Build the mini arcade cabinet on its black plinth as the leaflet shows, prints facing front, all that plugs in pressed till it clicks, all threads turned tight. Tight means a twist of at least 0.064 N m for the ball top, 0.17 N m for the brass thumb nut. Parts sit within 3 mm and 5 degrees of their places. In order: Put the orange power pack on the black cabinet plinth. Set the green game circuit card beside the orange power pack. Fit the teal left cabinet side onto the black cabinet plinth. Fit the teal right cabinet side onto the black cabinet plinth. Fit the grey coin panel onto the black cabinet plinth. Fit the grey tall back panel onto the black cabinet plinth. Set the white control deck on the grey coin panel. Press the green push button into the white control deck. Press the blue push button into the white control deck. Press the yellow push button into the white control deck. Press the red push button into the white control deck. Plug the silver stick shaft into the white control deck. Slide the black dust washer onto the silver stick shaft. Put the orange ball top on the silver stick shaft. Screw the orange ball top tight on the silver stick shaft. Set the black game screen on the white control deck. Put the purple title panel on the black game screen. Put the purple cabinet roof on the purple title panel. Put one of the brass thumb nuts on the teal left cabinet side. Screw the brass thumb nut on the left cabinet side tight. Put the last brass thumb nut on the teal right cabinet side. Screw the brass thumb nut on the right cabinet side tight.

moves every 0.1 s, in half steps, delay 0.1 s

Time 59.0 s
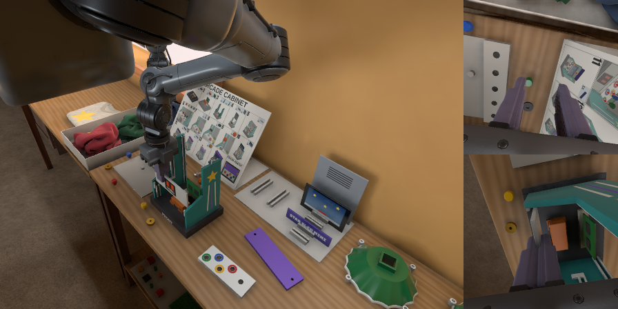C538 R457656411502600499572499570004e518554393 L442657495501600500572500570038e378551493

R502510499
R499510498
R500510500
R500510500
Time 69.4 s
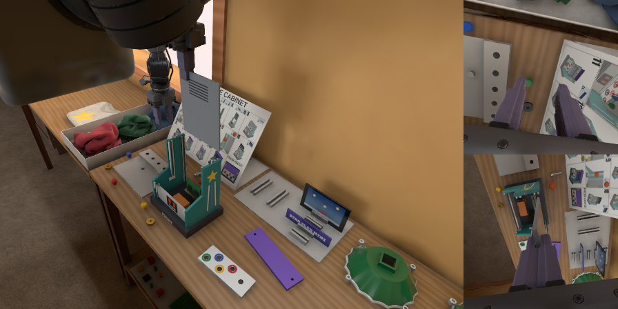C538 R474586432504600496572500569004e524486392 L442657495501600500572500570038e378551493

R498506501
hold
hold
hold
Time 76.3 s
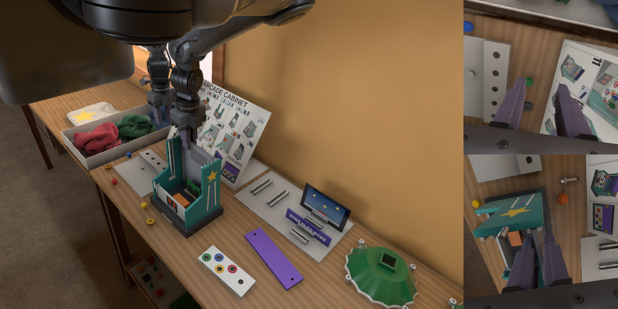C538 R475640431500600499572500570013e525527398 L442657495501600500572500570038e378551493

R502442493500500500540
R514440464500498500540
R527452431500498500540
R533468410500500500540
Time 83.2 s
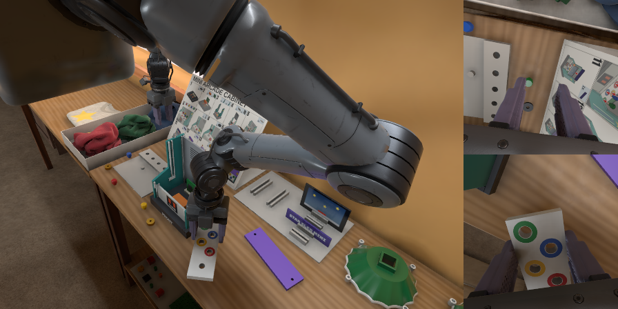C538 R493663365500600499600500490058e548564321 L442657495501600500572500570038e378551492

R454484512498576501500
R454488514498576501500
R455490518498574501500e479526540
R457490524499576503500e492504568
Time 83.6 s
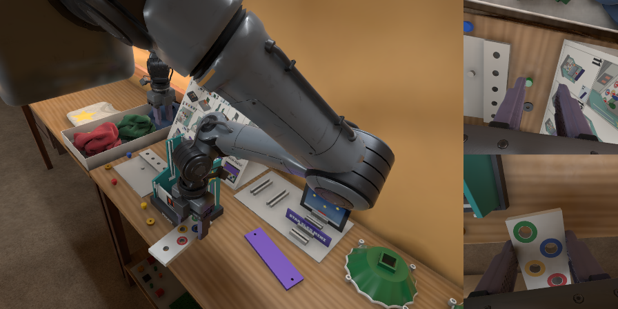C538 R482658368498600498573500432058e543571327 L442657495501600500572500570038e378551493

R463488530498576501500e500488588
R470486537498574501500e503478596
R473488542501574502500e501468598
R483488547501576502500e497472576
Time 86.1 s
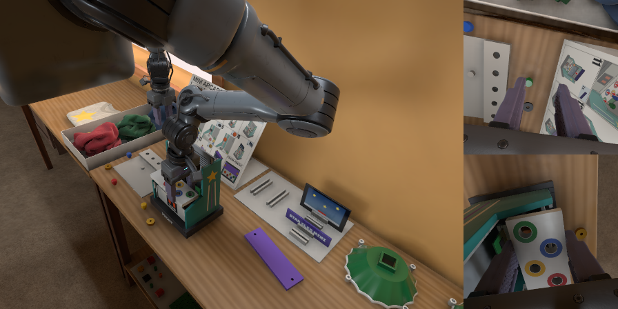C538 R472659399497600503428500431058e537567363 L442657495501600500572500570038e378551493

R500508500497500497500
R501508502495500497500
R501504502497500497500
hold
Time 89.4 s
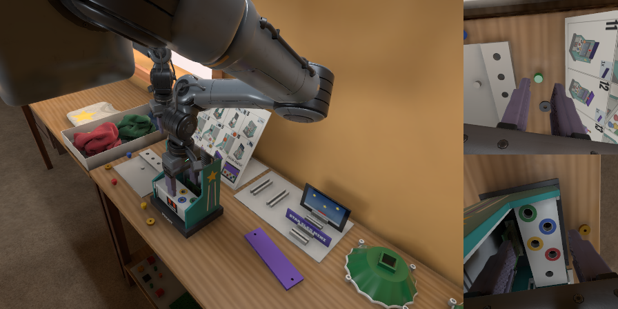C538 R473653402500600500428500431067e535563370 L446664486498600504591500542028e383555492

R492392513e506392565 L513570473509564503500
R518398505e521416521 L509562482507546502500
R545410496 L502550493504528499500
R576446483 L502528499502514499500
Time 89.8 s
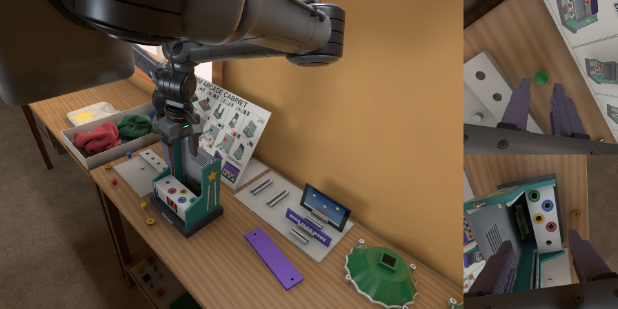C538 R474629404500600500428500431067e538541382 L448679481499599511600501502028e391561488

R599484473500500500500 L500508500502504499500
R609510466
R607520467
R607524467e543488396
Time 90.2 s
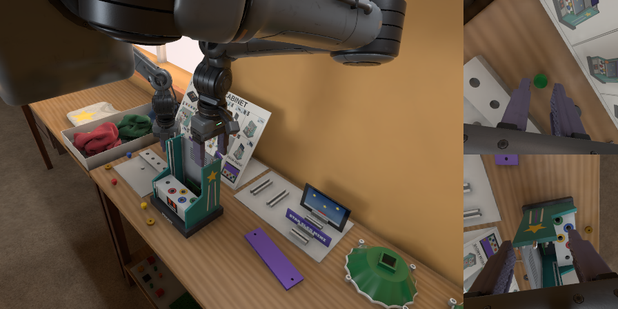C538 R496627398500600499428499431067e552534365 L448681481500599512600500498028e392563487

R607524467e536484399
R606524465e526486402
R606524465e518488409
R606524465
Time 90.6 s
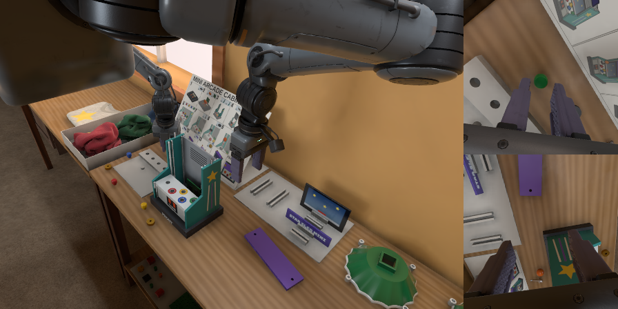C538 R520632391499600499428499431067e560531342 L448681481500599512600500498028e392563487

R604526465
R601536467
R595548468
R578564476e496516480
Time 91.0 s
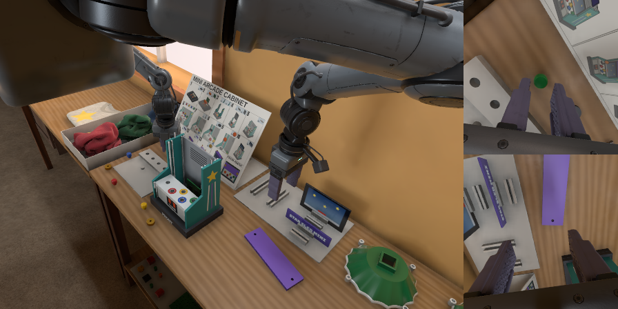C538 R543639383499600499428499431067e562530325 L448681481500599512600500498028e392563488

R557576482e495526504
R531572490501500497500e495530510
R513556496e495526510
R504530499
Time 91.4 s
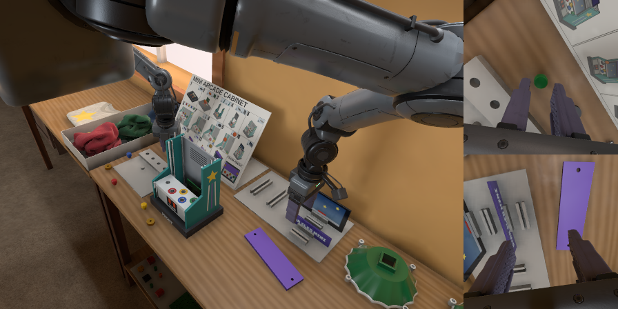C538 R553655379500600500428500431067e561535324 L448681481500599512600500498028e392563487

hold
R500500500
hold
L500502500
L500512500
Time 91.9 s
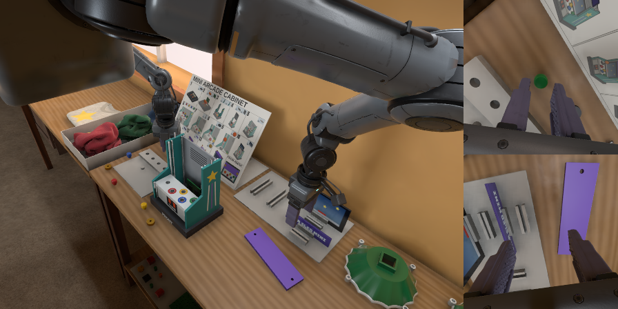C538 R554657379500600500428500431067e560537325 L448681481500599512600500498028e392563487

L499522498
L499524498
L500520500
L500512500
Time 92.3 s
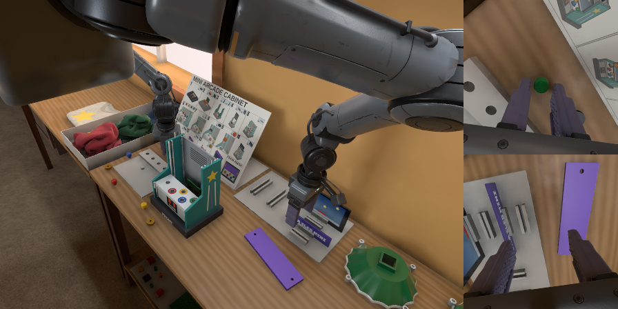C538 R554657379500600500428500431067e560537325 L448686481500599512600500498028e393565486

hold
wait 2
L500500500500500500472
hold
hold
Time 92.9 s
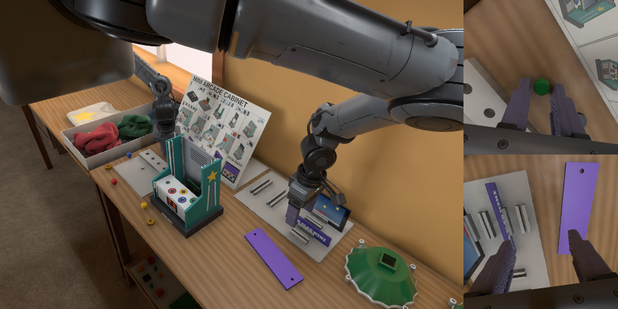C538 R554657379500600500428500431067e560537325 L448687481500599512600500498027e394566486

hold
hold
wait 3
L499478496
L496458489500506500500
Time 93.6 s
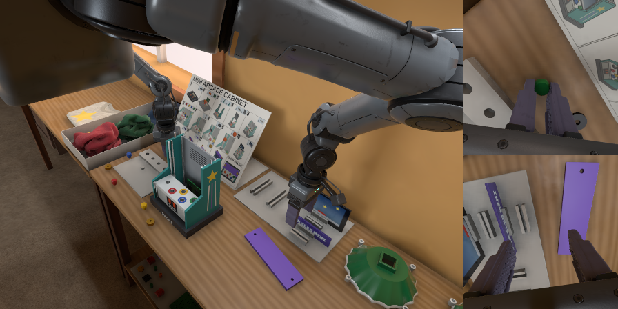C538 R554657379500600500428500431067e560537325 L448687481500599512600500498017e394566486

L485450467500518500500
L478452436500530500500
L471458415500542500500
R500500500 L469462407500550500500e484482509
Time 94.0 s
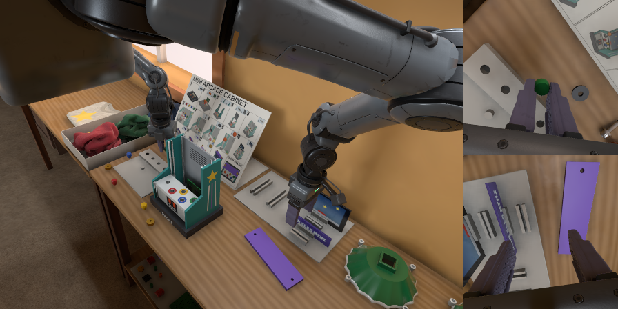C538 R554657380500600500428500431067e560537325 L445676473502599512599500485017e388561489

L466462406498556501500e490484507
L468464403498562501500
L473464401500566500500
L484462400500568500500
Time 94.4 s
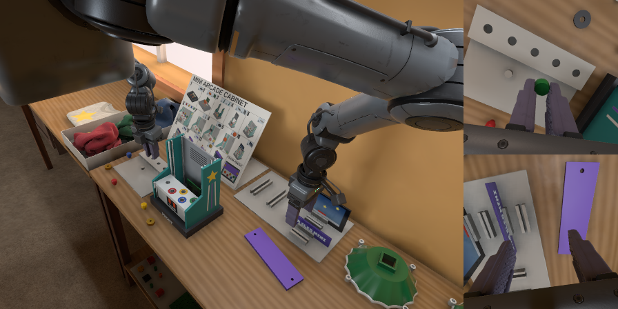C538 R554657380500600500428500431067e560537325 L439669455506599510587500450017e384558490

L503460403501570502500
L521458407501572502500
L545458417498572501500e599512488
L562460428498570501500
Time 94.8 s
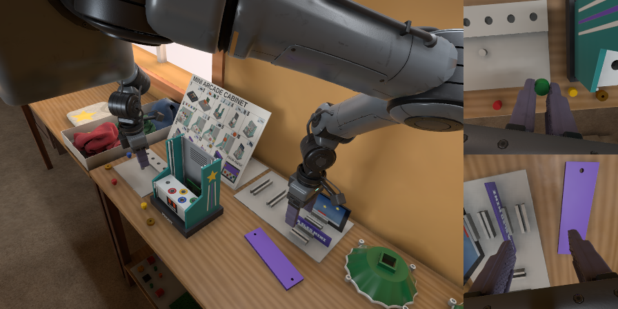C538 R554657380500600500428500431067e560537325 L437660432510599506548500412017e394560489

L577462438501570502500
L585464444501568502500
L588466447500566500500
L588472447500562500500
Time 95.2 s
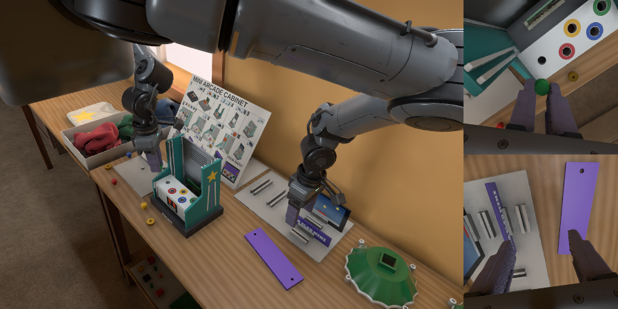C538 R554657380500600500428500431067e560537325 L452651417511599499495500400017e420561483

L590494447500556500500
L585518449500552500500
L562542458498542501500
L539560471500530500500
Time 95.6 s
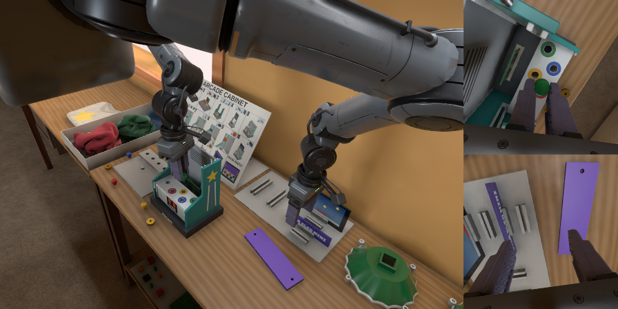C538 R554657380500600500428500431067e560537325 L474648404509599494446500416017e439559473

L519558486499518498500
L506542494499508498500
L500522500
hold
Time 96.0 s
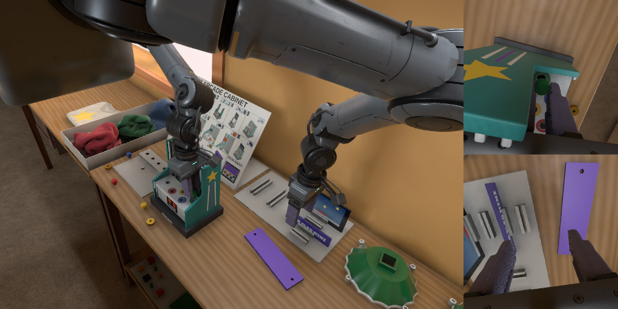C538 R554657380500600500428500431067e560537325 L480660400508599493433500426017e443563466

hold
hold
hold
L499502503
L499506503497500499500
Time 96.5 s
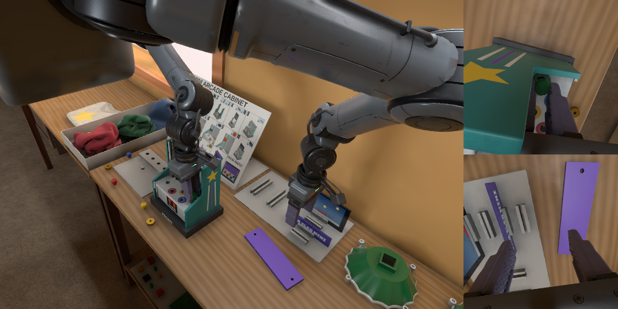C538 R554657380500600500428500431067e560537325 L480661399508599493433500425017e443563466

L500508500
L499510498500500500500
L500512500
L500510500
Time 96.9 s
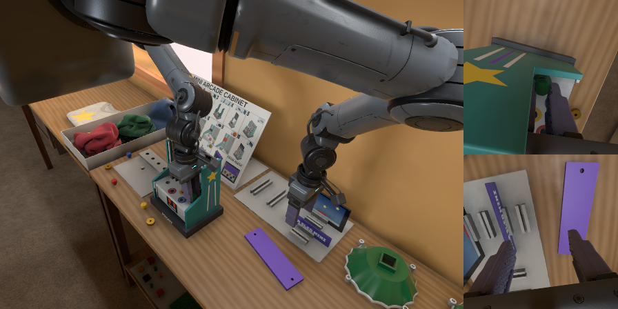C538 R554657380500600500428500431067e560537325 L480663400509599492433500425017e442564466

L500510500
L500514500
L498516501
L498518501
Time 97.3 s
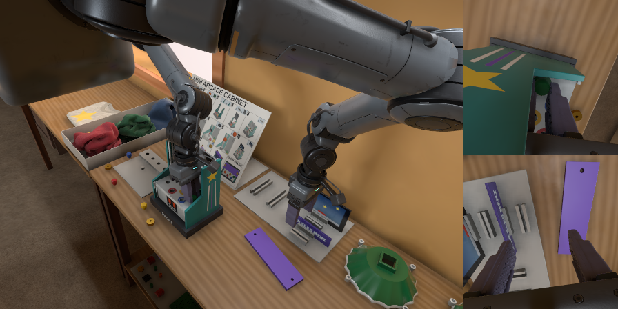C538 R554657380500600500428500431067e560537325 L480664400509599492433500426017e442564466

L498518501
L498520501
L498526501
L498528501
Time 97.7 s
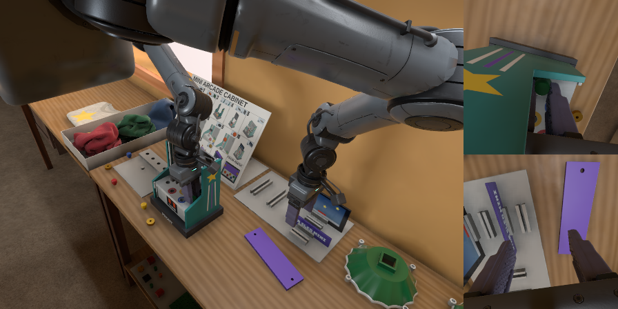C538 R554657380500600500428500431067e560537325 L480665400508599492433500426017e442565465

L499500498
L500500500
hold
hold
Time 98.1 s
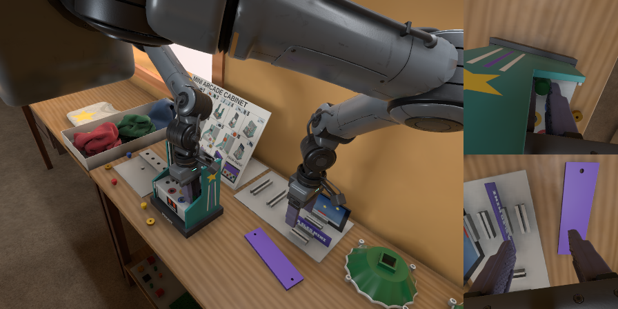C538 R554657380500600500428500431067e560538325 L479665400508599492433500425017e442565466

hold
hold
L500500500500500500510
L500500500500500500508
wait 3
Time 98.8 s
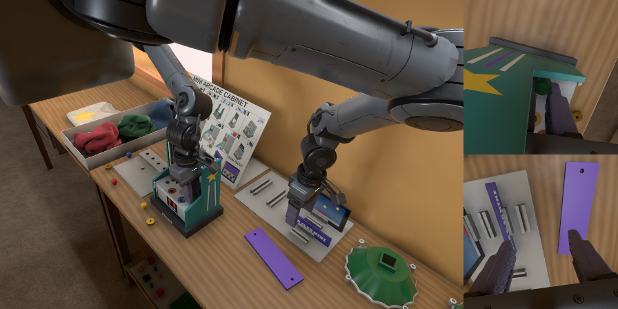C538 R554657380500600500428500431067e560537325 L479665400508599492433500425017e442565466

hold
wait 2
L497472503
L492442507
L474426518500498500500
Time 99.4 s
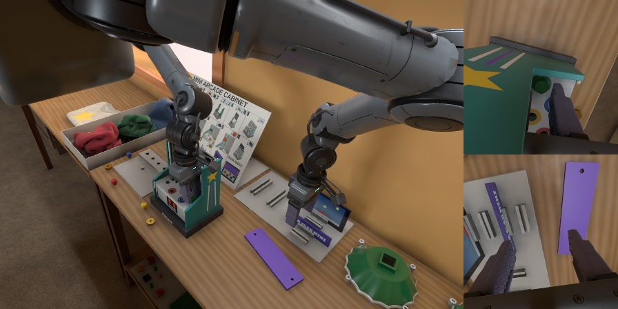C538 R554657379500600500428500431067e560537325 L479662400508599492433500425025e442564467

L453426531501494502500
L430448545503494503500
L414474552503494503500
L403496553501492504500
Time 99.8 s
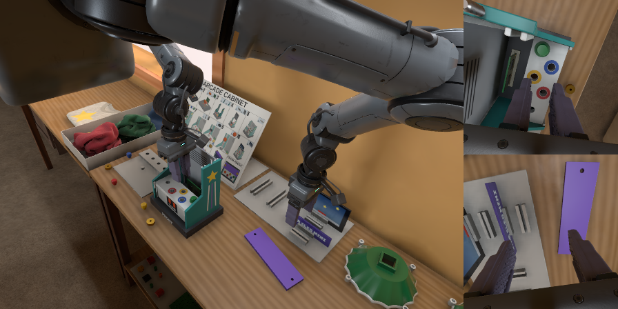C538 R554657380500600500428500431067e560537325 L469647406508599493436500423025e437557476

L403512553501490504500
L406520554503490503500
L407522556503492503500
L411524563501492504500
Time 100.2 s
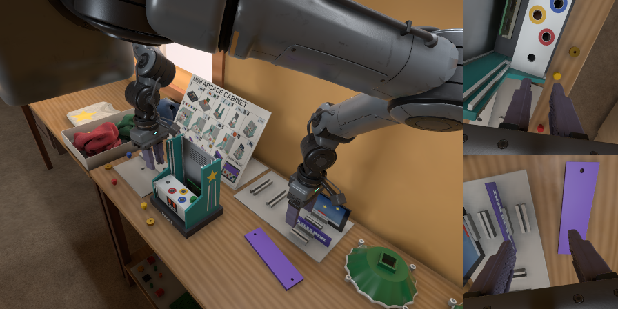C538 R554657380500600500428500431067e560537325 L448649418506600495441500419025e417555488

L418524572501490504500
L426522580503490501500e384460524
L434522585503490501500
L445522593501490504500
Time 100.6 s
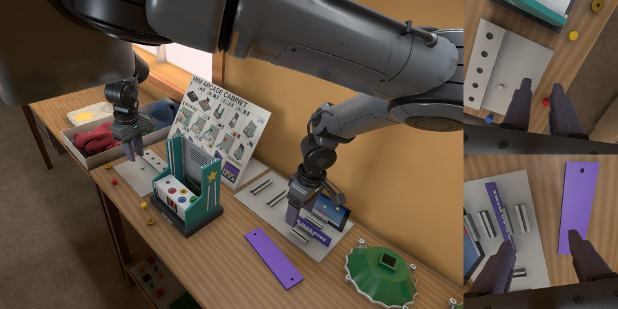C538 R554657380500600500428500431067e560537325 L430654434504600497447500415025e391549495

L450522595501490504500
L454522596501492502500
L457526597501492502500e431478488
L460540594503492503500e454494487
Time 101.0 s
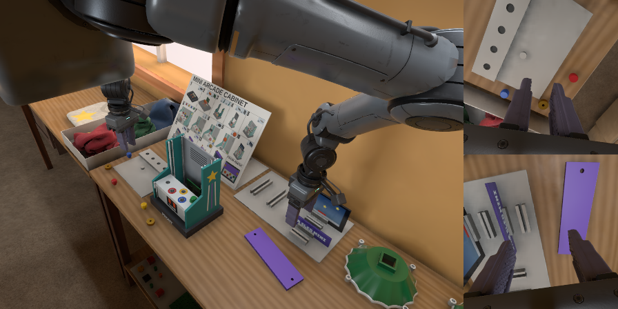C538 R554657380500600500428500431067e560537325 L419658453502600498453500412025e371540495

L464554585503492503500
L474566565501494502500
L482574543501496502500
L492568521
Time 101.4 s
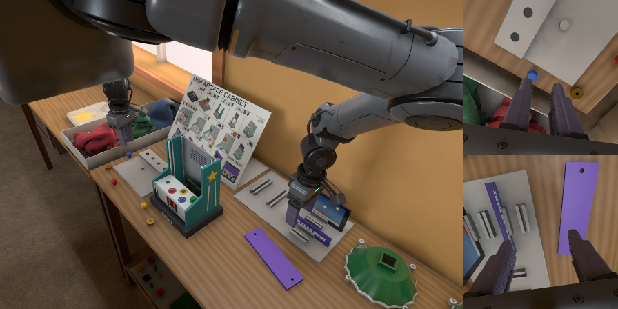C538 R554657380500600500428500431067e560537325 L411668473500600500459500409025e366541493

L498550507502498499500
L499526503
hold
hold
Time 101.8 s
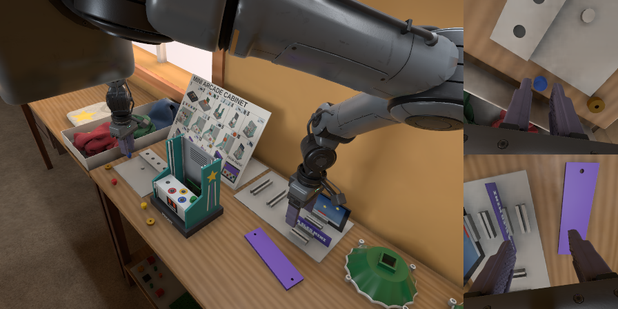C538 R554657379500600500428500431067e560537325 L409681477500600500460500408025e371548492

hold
L501512497
L502524499
L501526497
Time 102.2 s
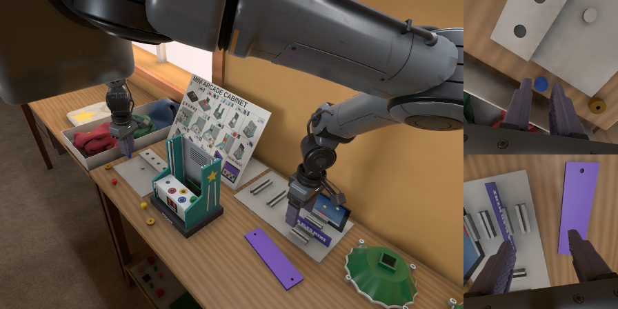C538 R554657380500600500428500431067e560537325 L409683477500600500460500408025e371549492

L500520500
L498510501
hold
hold
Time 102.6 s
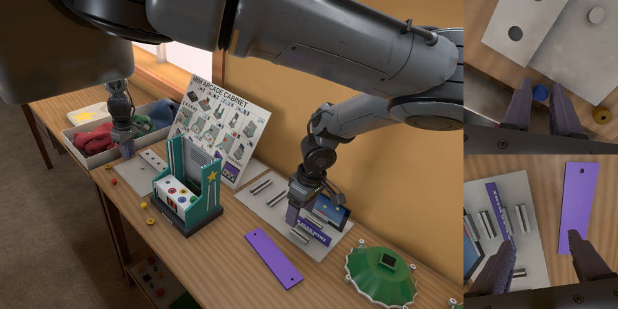C538 R554657379500600500428500431067e560537325 L409687477500600500460500408025e373552491

hold
L500500500500500500475
hold
hold
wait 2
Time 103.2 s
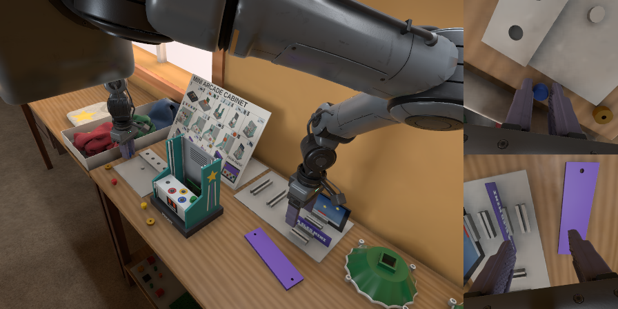C538 R554657380500600500428500431067e560537325 L409687477500600500460500408023e373552491

hold
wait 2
L502478499
L502454493
L507438477
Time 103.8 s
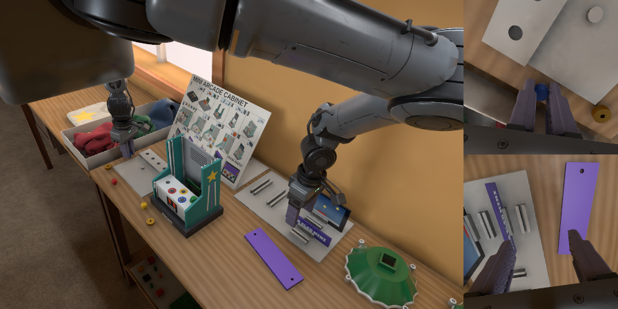C538 R554657379500600500428500431067e560537325 L409685476500600500460500408017e372550491

L518432450
L527438427e502484508
L531450413
L535460403498502501500
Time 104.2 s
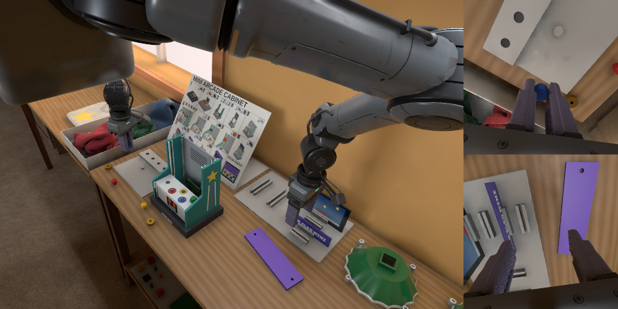C538 R554657380500600500428500431067e560537325 L413671467500600500460500408017e369544493

L536466401
L538468400500502500500
L543468403
L551468409501502502500e600544490
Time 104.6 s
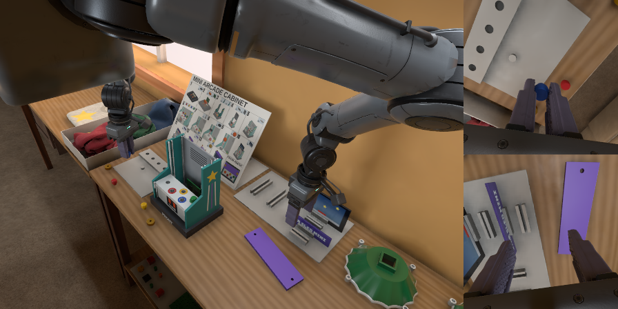C538 R554657380500600500428500431067e560537325 L420662445500600500459500409017e378550493

L559468413e616546483
L567468420500502500500e623540472
L571468425
L580466433e636512458
